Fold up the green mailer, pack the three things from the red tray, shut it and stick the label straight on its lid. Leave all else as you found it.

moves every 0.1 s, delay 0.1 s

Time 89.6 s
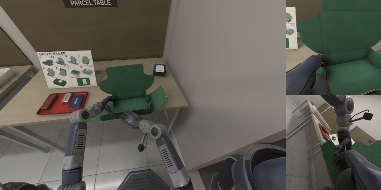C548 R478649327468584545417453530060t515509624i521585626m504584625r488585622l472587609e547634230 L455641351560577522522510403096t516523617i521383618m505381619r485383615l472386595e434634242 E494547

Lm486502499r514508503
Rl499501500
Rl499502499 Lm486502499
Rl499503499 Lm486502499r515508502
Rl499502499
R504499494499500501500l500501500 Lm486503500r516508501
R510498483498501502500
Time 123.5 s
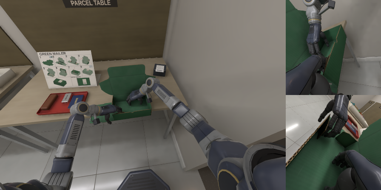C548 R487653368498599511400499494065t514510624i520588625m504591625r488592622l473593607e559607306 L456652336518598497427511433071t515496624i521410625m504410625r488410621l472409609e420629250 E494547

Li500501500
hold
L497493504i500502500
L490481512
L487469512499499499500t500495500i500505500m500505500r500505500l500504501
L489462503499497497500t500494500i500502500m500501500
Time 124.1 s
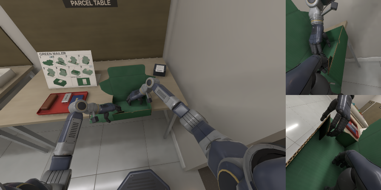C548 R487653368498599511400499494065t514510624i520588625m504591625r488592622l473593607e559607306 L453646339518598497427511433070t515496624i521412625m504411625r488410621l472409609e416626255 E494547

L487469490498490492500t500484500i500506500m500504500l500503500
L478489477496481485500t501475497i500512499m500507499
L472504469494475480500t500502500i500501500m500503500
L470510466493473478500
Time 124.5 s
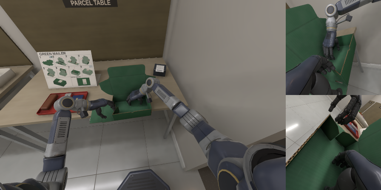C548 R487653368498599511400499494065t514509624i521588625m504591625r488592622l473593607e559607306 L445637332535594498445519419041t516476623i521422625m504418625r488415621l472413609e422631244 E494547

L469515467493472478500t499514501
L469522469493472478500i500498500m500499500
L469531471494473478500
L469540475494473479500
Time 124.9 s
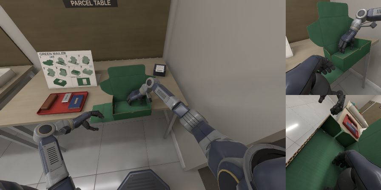C548 R487653368498599511400499494065t514509624i520588625m504591625r488592622l473593607e559607306 L432644319563577512491522403059t515490624i521416625m504416625r488415621l472413609e445636233 E494547

L471545481493475480500
L475545488494478483500
L482535501496485489500
L489519517498494495500
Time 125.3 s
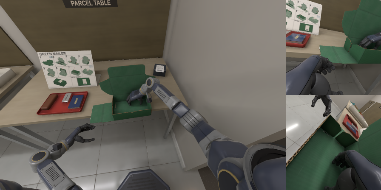C548 R487653368498599511400499494065t514509624i520588625m504591625r488592622l473593607e559607306 L421662313575558531532510406059t515490624i521416625m504416625r488415621l472413609e454636233 E494547

L495504524
L498492521501500501500
L500480514502500502500
L502469507503500502500
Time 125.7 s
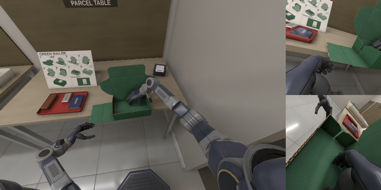C548 R487653368498599511400499494065t514509624i521588625m504591625r488592622l473593607e559607306 L418662321576556533534510406059t515490624i521416625m504416625r488415621l472413609e447636233 E494547

L505464504503500503500
L509464504503502504500
L513464505504504506500
L516464506504505507500i501499500
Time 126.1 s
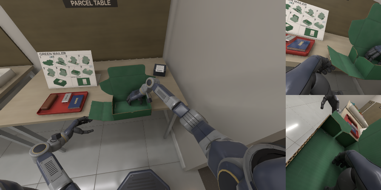C548 R487653368498599511400499494065t514509624i521588625m504591625r488592622l473593607e559607306 L420646324573559534531516406059t515490624i521416625m504416625r488415621l472413609e447636233 E494547

L520467508504508509500
L523469510505512513500
L527472511506515515500e476498502
L530477513507516517500
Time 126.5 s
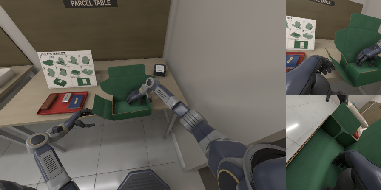C548 R487653368498599511400499494065t514509624i521588625m504591625r488592622l473593607e559607306 L429632327567569528513526404059t515490624i521416625m504416625r488415621l472413609e440635234 E494547

L531482514510517518500
L534487516512519517500i500498500
L531492518513520516500
L525497519513521514500
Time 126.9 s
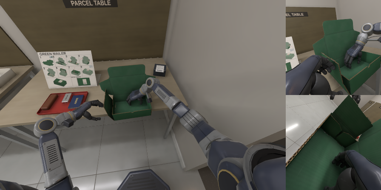C548 R487653368498599511400499494065t514509624i521588625m504591625r488592622l473593607e559607306 L442626334553581523478540411059t515490624i521416625m504416625r488415621l472413609e429634238 E494547

L519501519513522511500
L513505519513524509500
L510508521512525507500
L508512523511526506500i501497500
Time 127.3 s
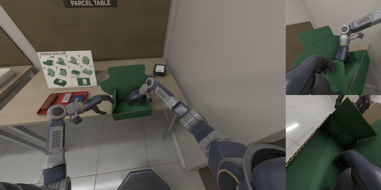C548 R487653368498599512400499494065t514509624i521588625m504591625r488592622l473593607e559607306 L449627342548585522443549434059t515490624i521417625m504416625r488415621l472413609e417628250 E494547

L507515521509526507500t500499500i500499500m500501500r500501500l500501500
L507516518506526509500
L506515514503523511500t500497500i499502500r500503500l500503500
L505513510501520512500t501488500i499507500m500503500l500503500
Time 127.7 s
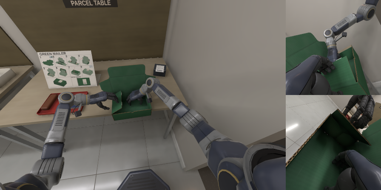C548 R487653368498599511400499494065t514509624i521588625m504591625r488592622l473593607e559607306 L452633350545588513417546469059t515490624i521415625m504417625r488416621l473414609e409617267 E494547

L505511505499514512500t501480498i500511500m500505500r500505500l500505500
L505509502499506512500t502473494i500515498m500509499e496488513
L503506500499501509500t501477494i500515498m500510499r500507500l500506500
L503503500t499509501i500498500m500501500r500501500l500501500
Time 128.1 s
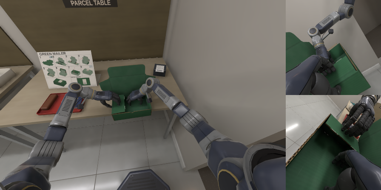C548 R487653368498599511400499494065t514509624i521588625m504591625r488592622l473593607e559607306 L453637352530595506406531484034t516475623i521427625m504423624r488421621l473420609e408611274 E494547

Lt499514502i500493501m500497501
Lt499516502i500491501
Lt500506501
L501502501502499503500t500494500i500502500m500500501r500504500l500503500
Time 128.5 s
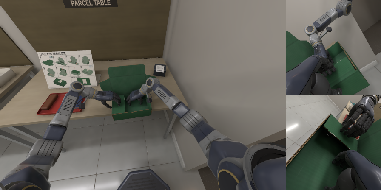C548 R487653368498599511400499494065t514509624i521588625m504591625r488592622l473593607e559607306 L453637352529596505406530484050t515487625i521421625m504423625r488422621l473420609e408611274 E494547

L501504504506498508500t502477497i500511499m500504500
L502507505509498512500t502468492i500516497m500507498r500504500l500504500
L502510504510498514500t504461485i499522495m500512497r500504500l500504500
L504512505511499515500t502468488i499516496m500508498
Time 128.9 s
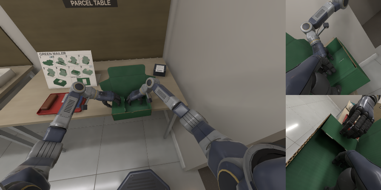C548 R487653368498599512400499494065t514509624i520588625m504591625r488592622l473593607e559607306 L453639353516598515403518483029t518473623i521429624m504429624r488426621l473424609e407612272 E494547

L506516505512500514500t500475491i500514496m500506499r500506500l500506500
L506520505512503512500t498489497i500507498m500501501
L504523503511507509500t498499501i500501501m500497502
L502523501509508506500t500499500i500501501m500498501r500499500l500499500
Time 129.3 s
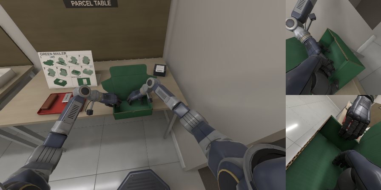C548 R488654369498599512400498495071t513503624i520588625m504591625r488592622l473593607e559607306 L452644356498594533401502487015t516465621i520435623m504435623r488432621l473430609e408616268 E494547

L499518501507506502500i500502499m500501498r500497500l500497500
L496512501505504499500t500500501i501500500m500499501r500503500l500503500
L495508500503501497500t501488498i500508499m500501501
L494506501501500496500t502474490i500517496m500506499
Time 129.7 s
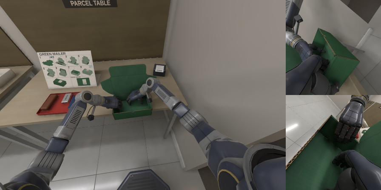C548 R487653368498599512400499494070t513505624i520589625m504591625r488592622l473593607e559607306 L452649356499591542400501495023t516468623i521429625m504432624r488433621l473431609e409619264 E494547

L493505501501500496500t504464482i500526492m500512496
L494505501501500496500r500501500e498501495
L494505501501499496500t504468483i499527491m501513496r500506498l500501500
L494505501501499496500r500507498
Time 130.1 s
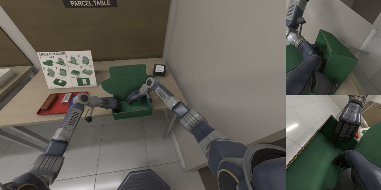C548 R487654368498599512400499495070t513505624i520589625m504591625r488592622l473593607e559607306 L450650356506589545400509496017t516463622i522429625m504432624r488434622l473433609e409619262 E494547

L495505502501499496500t504470484
L496504502501499496500t505470484i499525492m500513496r501506498l500501500
L496504502501499495500i500521493r501506499l500503500
L498502501501500495500t505473486m500509497r501506499l500503500
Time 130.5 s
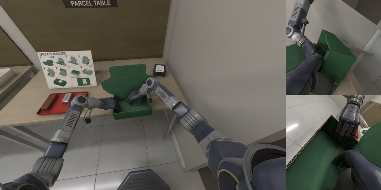C548 R487653368498599512400499494071t513504624i520588625m504591625r488592622l473593607e559607306 L450650356512588547401516495003t515457620i520439623m504439623r488438620l473434609e410621260 E494547

L498502502501500495500i500519492m500510496l500503500
L498502502501499493500t505472485m500511496r500507497
L497502501501499492500m500510496r500508497
L497502501500500492500
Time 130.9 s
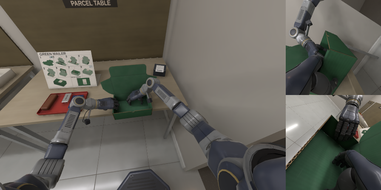C548 R487653368498599512400499495071t513504624i520588625m504591625r488592622l473593607e559607306 L450650356519586548403523495003t515458621i523440623m504439624r488439621l473435609e411622259 E494547

L496502502500500492500
L496502502501500492500t505470483i497517493l500504499
hold
hold
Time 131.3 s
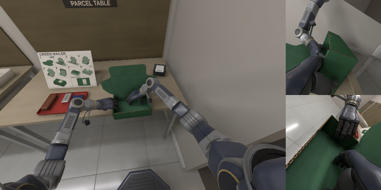C548 R487653368498599512400499495070t514505624i520589625m504591625r488592622l473593607e558607306 L449650357522585548404528494003t514459621i521441623m504440624r487439621l472434610e411623259 E494547

L497505501t506472485i500514495m501507497l501504499
L497509501t506476489i501511497m500506498r501507498
L497513501t505480491i500509497m500505498r501506498
L497516501t504481492i500509497m500504498r500503499l500502500
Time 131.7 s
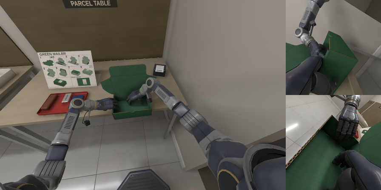C548 R487654369498599512400499495070t514505624i520590625m504591625r488592622l473593607e558607306 L449651357522584549404529494004t514459621i521440623m504440624r488438622l473434609e412623259 E494547

L497520501t504483494i500508498m500503499
L497523501t504484494i500507498
L497526501t504485494
L497528501t504485495m500503499
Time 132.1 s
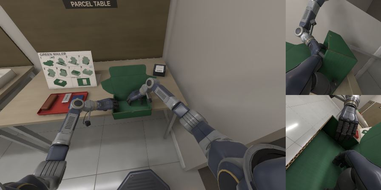C547 R487654369498599512400499495070t513506624i520590625m504591625r488592622l473593607e558607307 L449651358523584549405530493005t513460621i521440623m504439624r487438622l472433610e412623260 E494547

L496528501t505486496i500506499
L496526502m500502499
hold
hold
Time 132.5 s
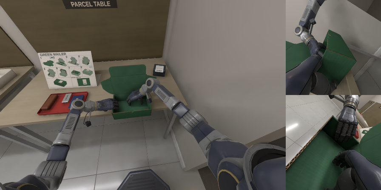C547 R487654369498599512400499495070t513506624i520591625m504591625r488592622l473593607e557607307 L449653358523585548405530492006t511462622i521441623m504440624r487439621l472434610e412623260 E494547

R501491501 L497515502501506496500t506481493i500507498m501502499l501503499
R500470501e508490507 L499506502501508496500t508473487i500511496m501505498r501504499
R499454502t500498500i500501500m500501500 L502498501t508473487i499511496
R502450499 L503495499t507472486i499513495m500507498
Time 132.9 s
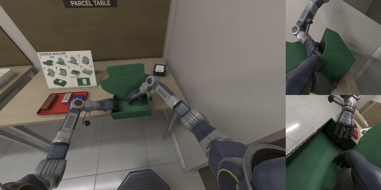C548 R488645367499599511400500494073t515503624i521591625m504591625r488592622l473593607e561603307 L450652356526585546405531497004t512460622i521441624m505440624r488439621l473435609e412622260 E494547

R508452495 L501494498l500501500
R515457492 L497495500t506472486i500516494m500508497
R527466489 L490498507
R538474486e527498494 L483499514e491486517
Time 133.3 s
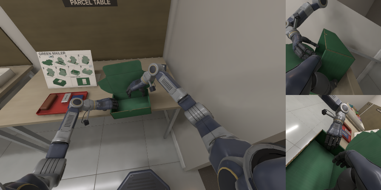C548 R492625365499599511400499494074t515502624i521592625m504592625r488592622l473593607e567599309 L449651357528584547405532499004t513459622i522441624m504440624r488439622l473436609e412621261 E494547

R547481483 L479499518
R550485482 L477499519500500500500
R535491487 L477499519
R517496493 L476499519
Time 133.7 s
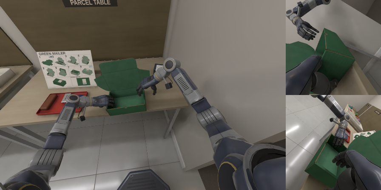C548 R512617358499599511400499495075t515502624i521592625m504592625r488592622l473593607e579602303 L439651365528584547405533499004t513459622i522441624m504440624r488439622l473435609e408613270 E494547

L475500519
R500500499 L477500518
L488499511
L498497502500500501500t503478490i498512495m500506497r500503499
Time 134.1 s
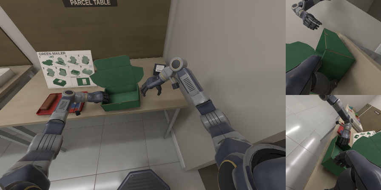C548 R514616358499599511400499494075t515502624i521592625m504592625r488592622l473593607e580602302 L429651373529584547406533499004t513459622i522441624m504440624r488439622l473436609e408604280 E494547

R501500498 L502497498500500502500t501492497i499504498m500502499r500501500
L502498498t500501500i500499500m500499500r500499500l500499500
L502498498500500501500t500502500i501498500m500498500r500498500l500497500
L502498499501500502500t501499500i501499500m500499500r500499500l500499500
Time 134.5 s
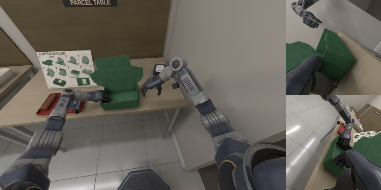C548 R514616358499599511400499494075t515502624i521592625m504592625r488592622l473593607e580602302 L429651374527584547405531499007t512462623i522440624m504439624r488438622l473435609e408605280 E494547

L501498499t501499499i500498500m500498500r500498500l500499500
L501497498500500501500t501502499i500495500m500495500r500495500l500497500
L502497498500500501500t502509500i499491501m500494501r500494500l499494500
L502497499500500501500t502510501i499491501m500496501r500497500
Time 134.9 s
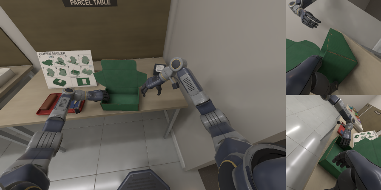C548 R514616358499599511400499494075t515502624i521592625m504592625r488592622l473593607e580602302 L430650374525585547404528499015t513466623i523436624m504435624r488434622l473431609e407605279 E494547

L502494499499500502500t501510502i499494501m500495501r500496500l500496500
L502489499499500503500t501506501m500496500r500496500l500498500
L502483499498500504500t500511500i500492500m500489500r500489500l500492500
L502476499496501505500e492487505
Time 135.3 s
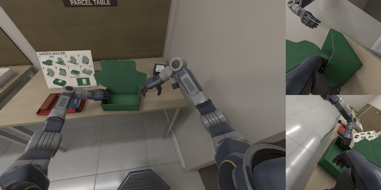C548 R514616358499599511400499494075t515502624i521592625m504592625r488592622l473593607e580602302 L430647374521586546403525499034t515477624i521428626m504429625r488428622l473425609e406604279 E494547

L503469500495501506500t500507500e491481509
L503465500494501506500
L503463500494501507500
L503465500494501507500
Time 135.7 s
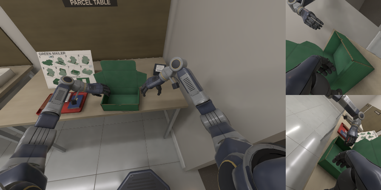C548 R514616358499599511400499494075t515502624i521592625m504592625r488592622l473593607e580602302 L431633374514591538401516499050t515486624i522421625m504421625r488420622l472419609e403596283 E494547

L503478499i499499500
hold
hold
hold
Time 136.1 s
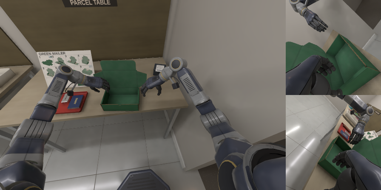C548 R514616358499599511400499494075t515502624i521592625m504592625r488592622l473593607e580602302 L431625374510594534401511499050t515486624i521421625m504421625r488420622l472419609e402592285 E494547

hold
hold
L500499498
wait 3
R517488487503511505500 L501499482506501503500t500508500i500492500m500491500r500492500l500491500
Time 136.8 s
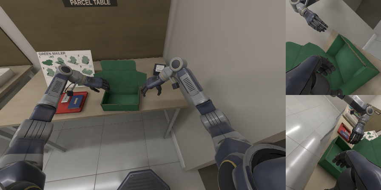C548 R514616358499599511400499494075t515502624i521592625m504592625r488592622l473593607e580602302 L431625374510593534401511499050t515486624i521421625m504421625r488420622l472419609e402592285 E494547

R534477475505522510500 L503498466511502506500t500516500i500483500m500483500r500483500l500487498
R543470469507527513500 L504496470509501504500t500516500i500484500m500484500r500484500l500489497e488520469
R545467470508529513500 L503497487l500493497
R545466475508530514500 L501500499501501500500
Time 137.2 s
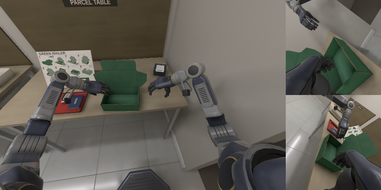C548 R529606348489597522405483526075t515502624i521592625m504592625r488592622l473593607e589615284 L432625364505589545400505501083t515502624i521404626m504404626r488403622l472406607e397601273 E494547

R544467478508530515500
R545467478508529515500e500518463
R547467476508528515500e498514467
R548469475508525514500e496512472
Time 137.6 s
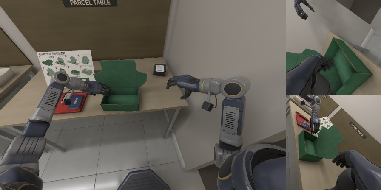C548 R548591339481589541432458560075t515502624i521592625m504592625r488592622l473593607e588623266 L432625365506589545400505502086t515504624i521403625m504403625r488402622l473404606e397601273 E494547

R549472475508523513500e496509477
R552475474507522514500e497507479
R555476473507521514500e499504481
R540482480505515509500
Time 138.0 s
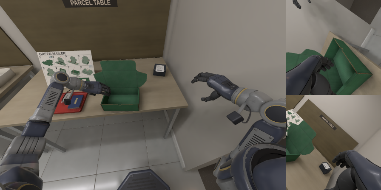C548 R571578328481579558468439572075t515502624i521592625m504592625r488592622l473593607e587627256 L432625365506589545400505502086t515504624i521403625m504403625r488402622l473404606e397600273 E494547

R517492491
R503499499500501501500
hold
hold
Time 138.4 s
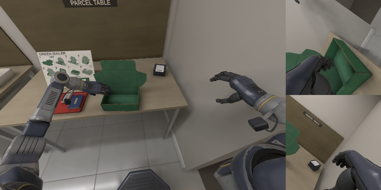C548 R578575325482576562479435573075t515502624i521592625m504592625r488592622l473593607e587627255 L432625365506589545400505502086t515504624i521403625m504403625r488402622l473404606e397600273 E494547

R500499498 B502504500
B506513501
B512524501
B517535502
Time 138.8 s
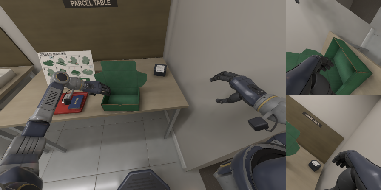C548 R578576325481576562479435573075t515502624i521592625m504592625r488592622l473593607e583627257 L431624365505589545400505502086t515504624i521403625m504403625r488402622l473404606e393601275 E494547

B521544503
B524551503
B526554503
B527555503
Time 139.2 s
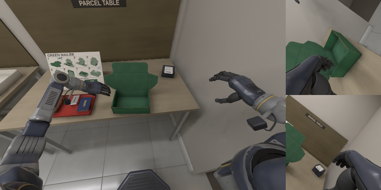C548 R578575325482576562479435573075t515502624i521592625m504592625r488592622l473593607e583627257 L431625365506589545400505502086t515504624i521403625m504403625r488402622l473404606e394600274 E494547

B526554503
B525551502
B522546502
B518538502
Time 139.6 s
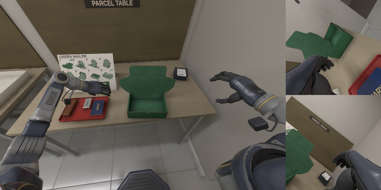C548 R578575325482576562479435573075t515502624i521592625m504592625r488592622l473593607e585627256 L432625365506589545400505502086t515504624i521403625m504403625r488402622l473404606e395600274 E494547

B513528502
B508517501
hold
L504498498
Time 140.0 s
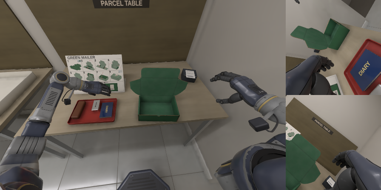C548 R579575325482576562479435573075t515502624i521592625m504592625r488592622l473593607e588627255 L433625364506589545400506502086t515504624i521403625m504403625r488402622l473404606e399601273 E494547

hold
hold
hold
hold
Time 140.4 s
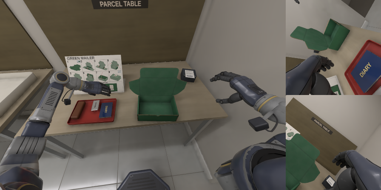C548 R578575325482576562479435573075t515502624i521592625m504592625r488592622l473593607e586627256 L432625365505589545400505502086t515504624i521403625m504403625r488402622l473404606e396601273 E494547

hold
hold
hold
hold
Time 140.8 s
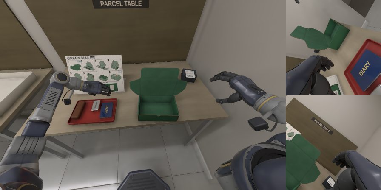C548 R578575325482576562479435573075t515502624i521592625m504592625r488592622l473593607e587627255 L432625365506589545400505502086t515504624i521403625m504403625r488402622l473404606e397601273 E494547

L507512477493493503500
L512523459488486505500
L509516470492490503500
L503504489
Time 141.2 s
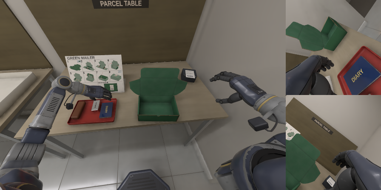C548 R578575325482576562479435573075t515502624i521592625m504592625r488592622l473593607e587627255 L435631354497593536401500489086t515504624i521403625m504403625r488402622l473404606e397607265 E494547

L501501498499500500500
hold
L500503499t500502500i500498500m500498500r500498500l500497498
L499517497
